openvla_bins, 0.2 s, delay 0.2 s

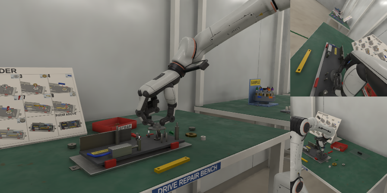R 36 99 782, -2 99 10, -95 2 -32, 9, tips 25 44 155, 25 85 158, 9 64 90, -14 61 79, -31 59 72. Camera 259, 0 -99 -12

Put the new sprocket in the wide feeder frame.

128 135 129 128 128 128 0 128 128 128 128 128 128 128 128 128 128 128 128 128 128 128
